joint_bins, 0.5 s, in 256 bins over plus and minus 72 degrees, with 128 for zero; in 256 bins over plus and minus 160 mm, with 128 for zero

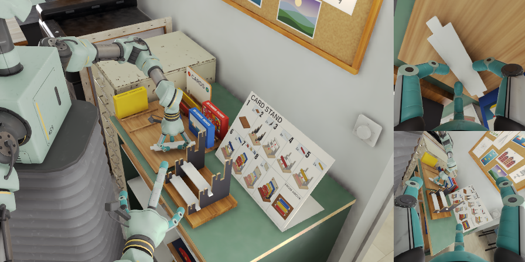R joints 23 55 -2 103 164 -93 43, 422 -251 366, 8 99 -11, 97 -5 26, 142, tips 0 -82 147, 71 41 147, -71 41 147. L joints 60 54 -86 112 93 -90 8, 412 268 32, 1 -4 -100, -21 98 -4, 44, tips 0 35 135, 23 -15 132, -23 -15 132. Torso joints 451. Base. Camera 527 -797 1017, -2 76 -64, 100 3 1

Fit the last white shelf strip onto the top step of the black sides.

128 128 128 128 128 128 128 255 128 128 128 128 128 128 128 128 128 130 129 128 130 131 126 131 52 128 128 128 128 128 128 128 128 128 128 128 128 128
